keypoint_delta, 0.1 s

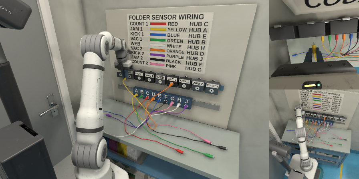R -74 407 1065, 10 98 18, 86 1 -50, 13. Base. Camera 671, -1 43 90, 100 3 0

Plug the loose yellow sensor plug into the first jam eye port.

R502500502511500494489500507 B500500500
